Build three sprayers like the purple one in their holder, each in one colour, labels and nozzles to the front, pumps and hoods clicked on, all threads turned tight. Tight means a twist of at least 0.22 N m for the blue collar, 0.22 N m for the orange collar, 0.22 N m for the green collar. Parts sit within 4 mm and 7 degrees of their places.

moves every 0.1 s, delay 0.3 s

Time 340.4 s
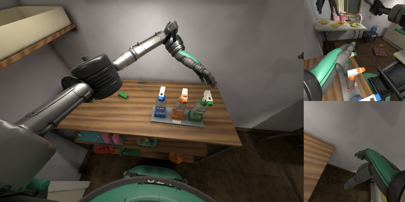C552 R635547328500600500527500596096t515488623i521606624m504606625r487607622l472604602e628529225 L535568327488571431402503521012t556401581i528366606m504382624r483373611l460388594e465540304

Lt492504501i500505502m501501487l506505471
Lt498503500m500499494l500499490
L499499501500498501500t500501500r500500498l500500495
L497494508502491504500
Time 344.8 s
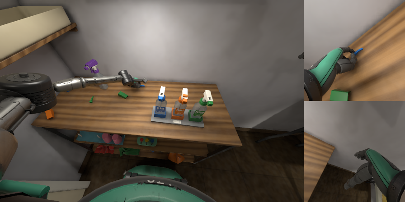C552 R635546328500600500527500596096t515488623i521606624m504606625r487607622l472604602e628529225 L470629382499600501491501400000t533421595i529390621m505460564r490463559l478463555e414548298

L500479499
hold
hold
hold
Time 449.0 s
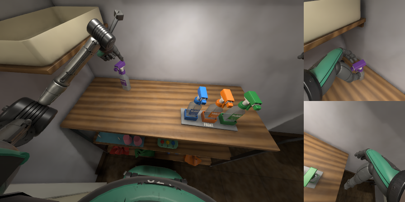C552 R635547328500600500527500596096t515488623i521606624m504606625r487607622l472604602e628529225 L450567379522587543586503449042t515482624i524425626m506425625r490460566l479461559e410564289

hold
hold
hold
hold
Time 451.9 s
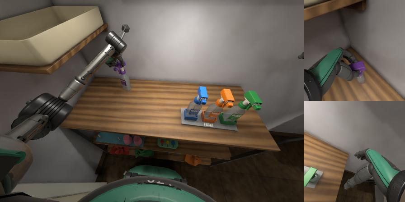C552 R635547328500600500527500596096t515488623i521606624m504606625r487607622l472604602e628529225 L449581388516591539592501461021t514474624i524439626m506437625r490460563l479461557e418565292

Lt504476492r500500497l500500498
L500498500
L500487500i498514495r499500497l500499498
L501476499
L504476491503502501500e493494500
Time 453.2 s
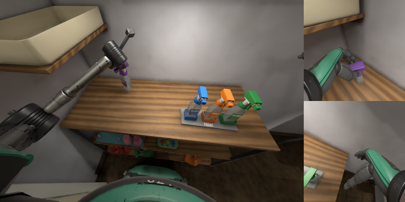C552 R635547328500600500526500596096t515488623i521606624m504606625r487607622l472604602e629529225 L460572366517581556579522443020t514473624i524439626m507437625r490459557l478458551e403569280

L475487469494487496500e493497495
L473491476493486495500
L479496485493488496500e495494501
L485499490494491497500e490479505
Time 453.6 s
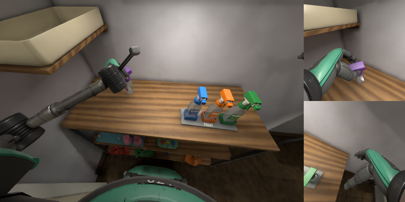C552 R635547328500600500527500596096t515488623i521606624m504606625r487607622l472604602e628529225 L461569350517578560576528442020t514474624i525439626m507437625r490457556l478458551e398569275

L488499491495492498500e479452510
L484500490495491497500e475442507
L480500490494490497500e479453501
L482501489494491496500e486466497
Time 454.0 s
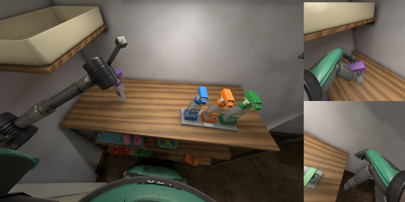C552 R635547328500600500527500596096t515488623i521606624m504606625r487607622l472604602e628529225 L454568343513582555586519452020t514474624i525439626m507437625r490457556l478458551e393559277

L481503487493490496500e488471494
L478507484492487495500e488474491
L478512484492487495500e491482490
L482516486493488495500t505476492i497515494m499509496e492492490
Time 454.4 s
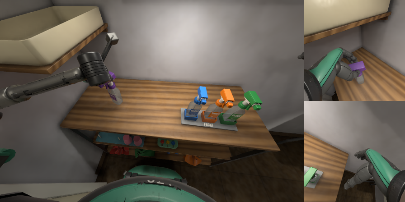C552 R635547328500600500527500596096t515488623i521606624m504606625r487607622l472604602e628529225 L447568339510585551592512462020t514474624i525439626m507437625r490457556l478458551e386543276

L489515491494492497500e497500495
L496507496497496499500e499500499
hold
hold
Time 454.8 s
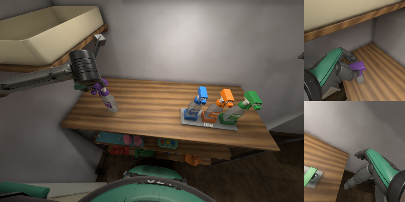C552 R635547328500600500527500596096t515488623i521606624m504606625r487607622l472604602e628529225 L439574332508589544598502478020t515474624i525439626m507437625r490457556l478458551e383538272

L500501500
L499507499501497500500
L499513498503495500500e502500503
L500513498502496500500e503498504
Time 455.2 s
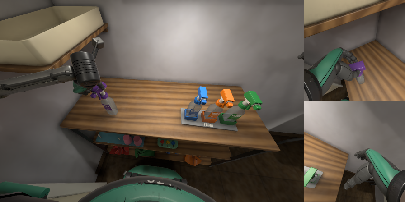C552 R635547328500600500527500596096t515488623i521606624m504606625r487607622l472604602e628529225 L438575332507590543598501480020t515474624i525439626m506437625r490457556l478458551e383538272

L500509499501498500500e501499502
L500505500e501501501
hold
hold
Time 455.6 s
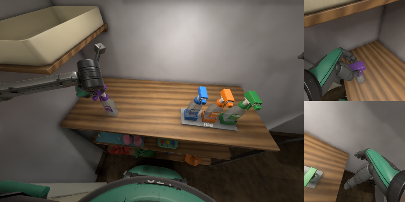C552 R635547328500600500527500596096t515488623i521606624m504606625r487607622l472604602e628529225 L438579332505589545599502485020t515474624i525439626m506437625r490457556l478458551e384538273

Lt504476493i496516494m499509497
Lt503482495i497512496m500506498
Lt501494499i499504499m500502499
Lt500501500i501500500m500499500
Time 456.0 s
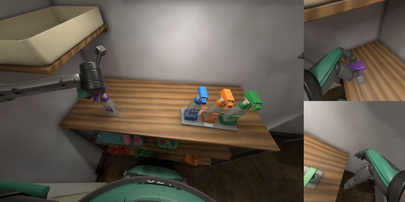C552 R635546328500600500527500596096t515488623i521606624m504606625r487607622l472604602e628529225 L438580332505589545599502485020t515474624i525439626m506437625r490457556l478458551e384539273

Lt500501500i501499500m500498500
Lt500501500i501498500m500498500
Lt500501500i500498500m500497500
Lt500505500i500493500m500495500r500501501l500501501
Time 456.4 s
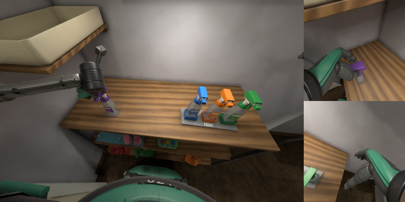C552 R635547328500600500527500596096t515488623i521606624m504606625r487607622l472604602e628529225 L438580332505589545599502485024t515476625i524438626m506436625r490457556l478458551e384539273

Lt500508499i499488499m500490500r500501502
Lt500506500r500502506l501502505
Lt500502500r500501504l501501504
Li500498500r500502507l501501506
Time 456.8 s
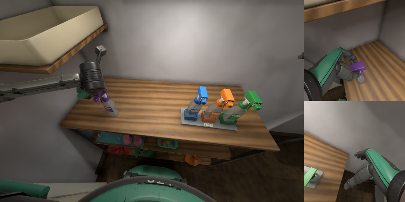C552 R635547328500600500527500596096t515488623i521606624m504606625r487607622l472604602e628529225 L438580332505589545599502485031t515478625i525433626m506432625r490457556l478458551e384538273

Ll500501504
Lr500501505l500501504
hold
hold
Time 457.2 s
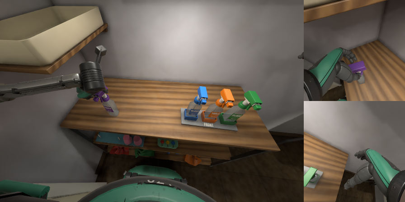C552 R635547328500600500527500596096t515488623i521606624m504606625r487607622l472604602e628529225 L438580332505589545599502485043t515482625i524424625m506425625r490459563l479460557e384538273

hold
hold
hold
hold
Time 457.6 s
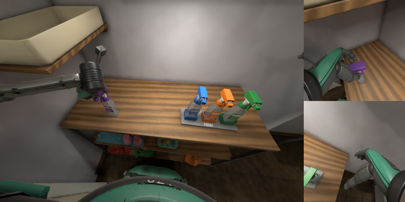C552 R635547328500600500527500596096t515488623i521606624m504606625r487607622l472604602e628529225 L438580332505589545599502485043t515482625i524424625m506425625r490460566l478461560e384538273

hold
hold
hold
hold
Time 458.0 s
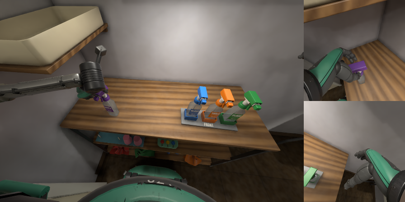C552 R635547328500600500527500596096t515488623i521606624m504606625r487607622l472604602e628529225 L438580332505589545599502485043t515482625i524424625m506425625r490460566l478461560e384538273

hold
hold
Rr500499500
Ri501500500m501500500r500482501l500495503
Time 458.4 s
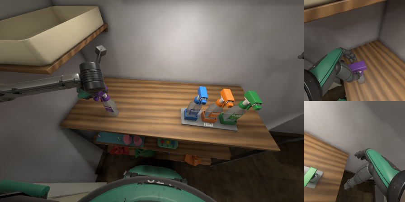C552 R635547328500600500527500596096t515488623i521606624m504606625r487607622l472604602e628529225 L438580332505589545599502485043t515482625i524424625m506425625r490460566l478461560e384538273

Ri502500500r501452490l503467506
Rm502500500r502437461l507440489
Ri502500500r502455449l507442460
Rr501481459l502469454
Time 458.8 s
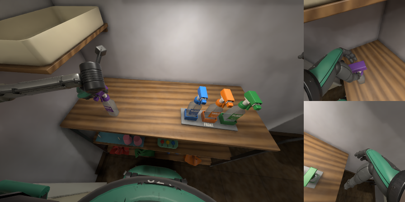C552 R635547328500600500527500596096t515488623i522605624m505606625r488586622l472595607e628529225 L438580332505589545599502485043t515482625i524424625m506425625r490460566l478461560e384538273

Rl501494468
Rr501499496l501500491
Rr501500498l501500498
Rr500500498l501500498
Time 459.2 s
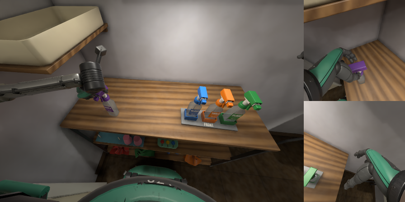C552 R635547328500600500527500596096t515488623i524605624m506606625r489540571l478539564e628529225 L438580332505589545599502485043t515482625i524424625m506425625r490460566l478461560e384538273

Rr500500498l500500498
Rr500500498l500500498e500505502 Le501500500
Rr500500498
R499501500e500510505 Le500499500
R499498501e499514507
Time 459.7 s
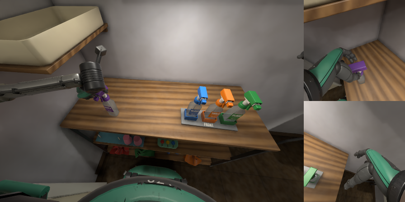C552 R635546328500600500527500596096t515488623i524605624m506606625r490540568l479539560e628529225 L438580332505589545599502485043t515482625i524424625m506425625r490460566l478461560e384538273

Re499518510
Re497524513
Re495530518
Re493530520
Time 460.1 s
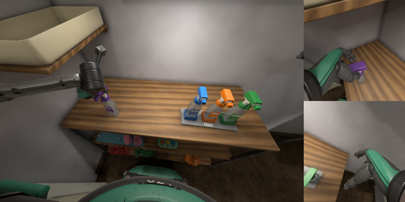C552 R635546328500600500527500596096t515488623i524605624m506606625r490540567l479539560e628534228 L438580332505589545599502485043t515482625i524424625m506425625r490460566l478461560e384538273

Re492527519
hold
hold
hold
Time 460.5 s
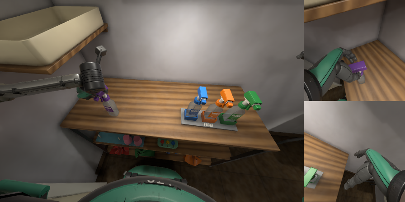C552 R635547328500600500527500596096t515488623i524605624m506606625r490540567l479539560e626546235 L438580332505589545599502485043t515482625i524424625m506425625r490460566l478461560e384538273

hold
hold
R501504498496494502500t500505501i500492501m500495500 L499488494e499490499
R504508495492488504500t500510501i500486501m500489500 L499477488e496478497
R508508493489483507500t500511501i500487501m500488500 L499471486e495471495
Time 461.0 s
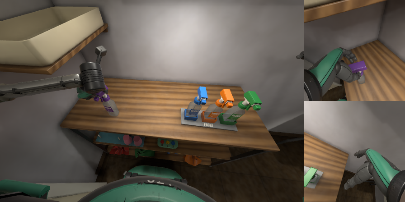C552 R635547328500600500527500596096t515488623i524605624m506606625r490540567l479539560e625547236 L438581332505589545599502485043t515482625i524424625m506425625r490460566l478461560e384538274

R511506492486480509500t500506500i500496500m500489500 L499475488e496473495
R512508492483474512500t500505500i500498500m500495500 L499485492e499483497
R510514493482471514500t500506501i500498500r500500499e491481537 L499495497
R506517495486474513500t501526500i499487500m500490499r500500497l500501498e492481528
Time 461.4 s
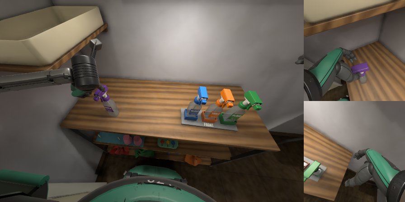C552 R637549325494599488509513599080t515498624i524592626m506595625r490540567l479539560e624545242 L438572327505589546599502485043t515482625i524424625m506425625r490460566l478461560e382528272

R503523495490481510500t500507500i500498500m500497500r500500499l500501500
R497535495495487510500t501522498i499490500m500488499r500501498l500500498
R492546496498492511500t499488499i500506499m500505500r500500501l500500501
R488557496502499512500
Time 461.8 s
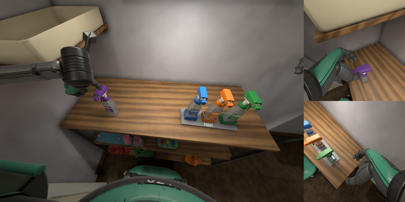C552 R640555321486592462469532590058t516513625i523585626m506587625r490540565l479539559e621539254 L438569326505589545599502485043t515482625i524424625m506425625r490460566l478461560e382527271

R485561497506506512500
R483559496509513512500t500493500
R483554495510517512500
R482550494510520513500
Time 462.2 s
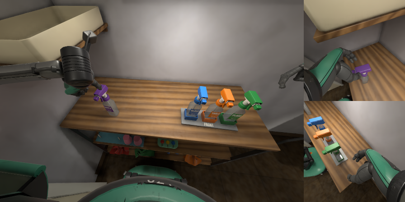C552 R636575320475588460457527586066t515507624i523588625m506589625r490540566l478539559e621550248 L438569326505589545599502485043t515482625i524424625m506425625r490460566l478461560e382527271

R481548495509522515500e489536456
R482546494508524516500e481542461
R485540494506522516500
R486533494503519514500
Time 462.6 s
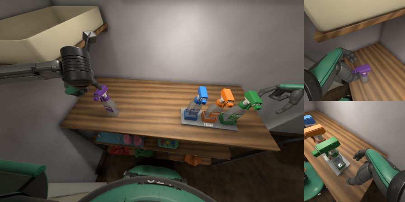C552 R628597319452586480476509597072t515503624i523590625m506591625r490540566l478539559e620563230 L438569326505589545599502485043t515482625i524424625m506425625r490460566l478461560e382527271

R486526496502515513500
R485523497501512512500
R490514499501507508500
hold
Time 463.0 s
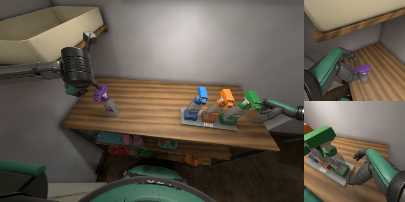C552 R621612317433574503505500600072t515503624i523590625m506591625r490540566l478539559e612576218 L438569326505589545599502485043t515482625i524424625m506425625r490460566l478461560e382527271

R499500500500500500500
hold
R499501500
R495505501
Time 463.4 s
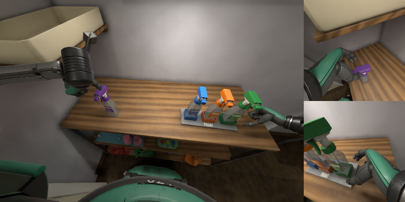C552 R617617317427567510514500599072t515503624i523590625m506591625r490540566l478539559e609579216 L438569326505589545599502485043t515482625i524424625m506425625r490460566l478461560e382527271

R489510502
R484514502
R483514502500501500500
R484514502
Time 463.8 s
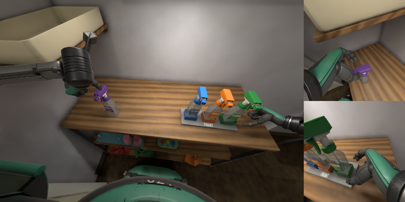C552 R617617317427567510513500599072t515503624i523590625m506591625r490540566l478539559e609580216 L438569326505589545599502485043t515482625i524424625m506425625r490460566l478461560e382527271

R486513502
R491508501
hold
R500500500
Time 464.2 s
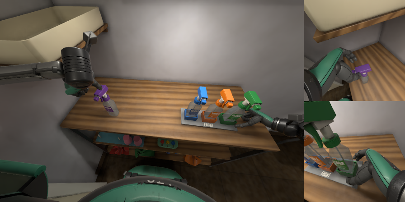C552 R609624318427567510514500599072t515503624i523590625m506591625r490540566l478539559e605583215 L438569326505589545599502485043t515482625i524424625m506425625r490460566l478461560e382527271

Rt500502500i500496501m500497501
Rt500505500i500493501m500495501
Rm500495500
Rt500504500i500496500m500495500
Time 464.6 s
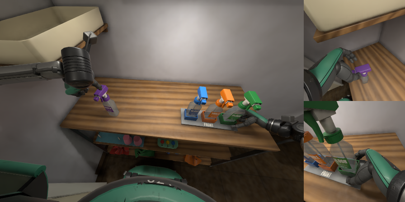C552 R608625318427567510514500599071t515503624i523589625m506590625r490540566l478539559e605584215 L438569326505589545599502485043t515482625i524424625m506425625r490460566l478461560e382527271

Rt500504500i500496500m500495500
Rt500504500i500496500m500495500
Rt500504500i500496500m500495500
Rt500504500i500495500m500495500
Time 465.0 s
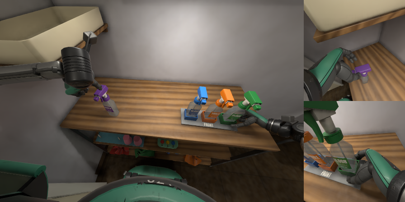C552 R608625318427567510514500599059t515509624i523582626m506584625r490540566l478539559e605584215 L438569326505589545599502485043t515482625i524424625m506425625r490460566l478461560e382527271

Rt500504500i500495500m500495500
Rt500504500i501500500m501500500
Rt500501500i500499500m500499500
Rt501514498i500492498m500493498r500501499l501500499
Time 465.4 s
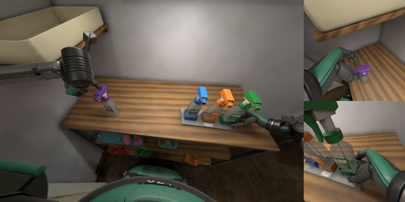C552 R608625318427567510514500599050t515513625i523578626m506579626r490540566l478539559e605584215 L438569326505589545599502485043t515482625i524424625m506425625r490460566l478461560e382527271

Rt502528494i499484497m499485496r500500497l501500497
Rt503539488i498478495m499479493
Rr500500497
Rt503539488i498477495m500479493r500500497l500500498
Rl501500498
Rr500500497l501501498
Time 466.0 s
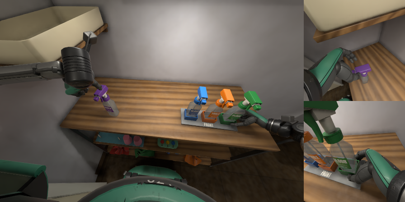C552 R608625318427567510514500599046t515516624i524577625m506578625r490540562l479540556e605584215 L438569326505589545599502485043t515482625i524424625m506425625r490460566l478461560e382527271

Rr500500497l500501498
hold
Rr500501497l500500498
R497499501
R492499503l500501498
R486499506
R481499507t505540487m499480494r499501499
R479499508
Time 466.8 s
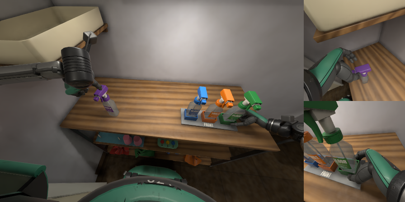C552 R608625319427568510514500599046t515516624i524577625m507577625r490541557l479540552e605584215 L438569326505589545599502485043t515482625i524424625m506425625r490460566l478461560e382527271

R479499508
R478499509501501501500i498479495r500502499
R476499510
R473499512501501500500
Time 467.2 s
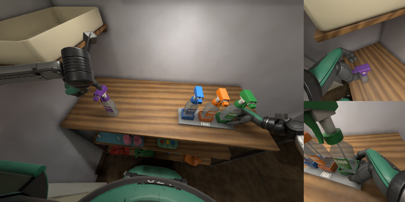C552 R602625321427568510514501599046t514516624i524576625m506577625r490541556l478542551e603585216 L437569326505589545599502485043t515482625i524424625m506425625r490460566l478461560e382527271

R468499514501502500500
R464499516
R461499517501502500500
R460500518501502500500t509540488m499479493
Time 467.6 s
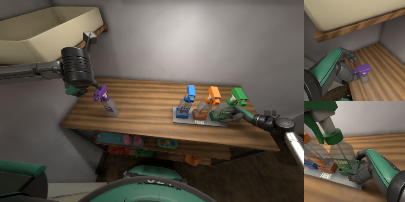C552 R593625325427567510515501599046t513516624i524576625m506577626r490543556l478542551e601586217 L437569326505589545599502485043t515482625i524424625m506425625r490460566l478461560e382527271

R459500519
R459500519
R459500518502503500500
R458500518
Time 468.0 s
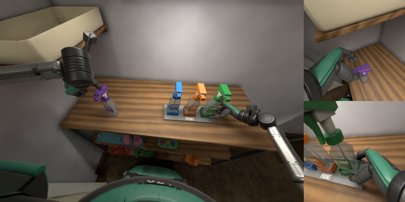C552 R579625332427567511516501599046t512516624i524576625m506578626r490543556l478542551e599589220 L437569326505589545599502485043t515482625i524424625m506425625r490460566l478461560e382527271

R458500518501503500500t510540488i497478495
R459500518501503500500
R459500518
R459500518501503501500
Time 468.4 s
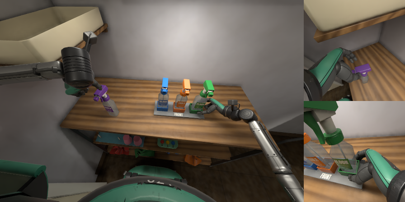C552 R564625339427568512517501599046t513516624i524576625m506577626r490543556l478542551e594592225 L437569326505589545599502485043t515482625i524424625m506425625r490460566l478461560e382527272

R458500519501503501500
R459500519
R459500518501503500500
R459500518t510540487
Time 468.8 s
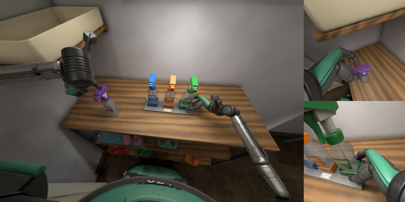C552 R549625345427567514519501598046t513516624i523576626m505577626r490543556l478542551e587595232 L437569326505589545599502485043t515482625i524424625m506425625r490460566l478461560e382527272

R458500518500503500500
R458500518
R459500518
R459500518501503500500e481500520
